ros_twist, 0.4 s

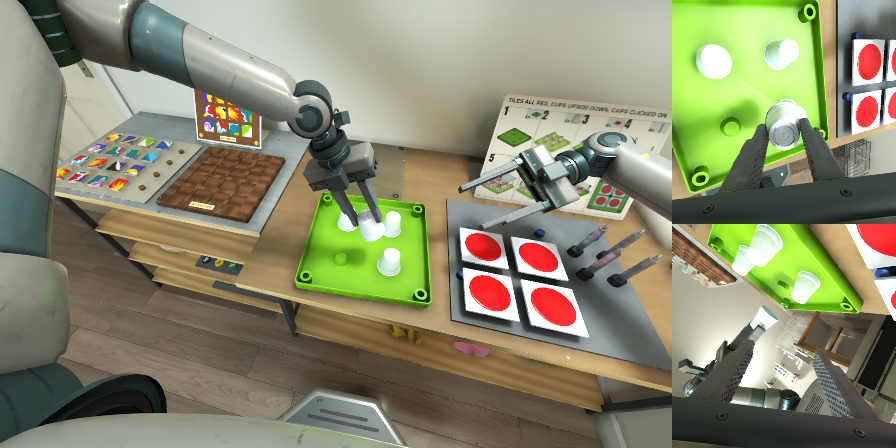R 555 -213 194, -37 86 -34, -79 -49 -38, 79. L 517 12 157, -1 -42 -91, 0 -91 42, 42. Base. Camera 132 12 587, 63 11 -77, 17 -99 0

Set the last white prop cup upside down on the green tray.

right_twist: {linear: {x: 0.016, y: -0.085, z: -0.113}, angular: {x: -0.97, y: -0.89, z: 0.61}}
right_gripper: {position: 0.116}
left_twist: {linear: {x: -0.036, y: 0.087, z: -0.157}, angular: {x: 0.75, y: -0.01, z: 0.00}}
left_gripper: {position: 0.041}
cmd_vel: {linear: {x: 0.000, y: 0.000}, angular: {z: 0.000}}
